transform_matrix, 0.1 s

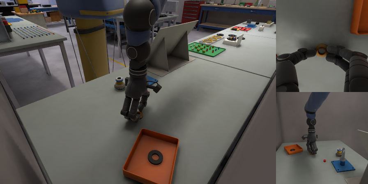R 596 -711 12, -1 0 -100, -10 -99 0, 28, tips 0 -28 159, 15 23 161, -15 22 160. Base. Camera 772 -1141 425, -31 77 -55, 93 38 0
matrix: 0.995 -0.103 -0.007 0.596 -0.102 -0.995 0.001 -0.711 -0.007 0.000 -1.000 0.012; gripper: 0.028; thumb: 0.000 -0.028 0.159; index: 0.015 0.023 0.161; middle: -0.015 0.022 0.160
base: 0.000 0.000 0.000

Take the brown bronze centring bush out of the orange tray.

matrix: 0.995 -0.102 -0.008 0.597 -0.102 -0.995 0.002 -0.712 -0.008 -0.001 -1.000 0.012; gripper: 0.047; thumb: 0.000 -0.036 0.159; index: 0.015 0.034 0.161; middle: -0.015 0.034 0.160
